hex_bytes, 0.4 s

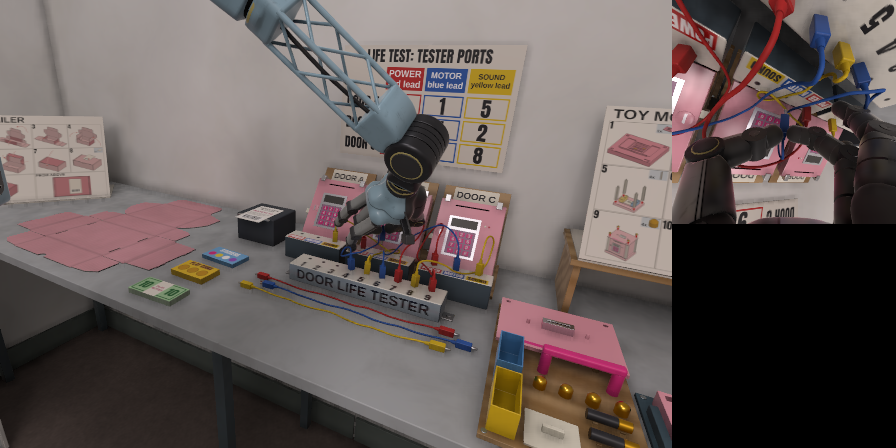R 118 293 786, -5 75 66, -99 5 -13, 3, tips 0 -13 157, 30 71 179, 0 13 162, -30 95 176. Base. Camera 402, 2 34 94, 100 -5 0

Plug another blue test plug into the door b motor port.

8398017E58978228CAFFF800800800800800800800800800800800800800800800
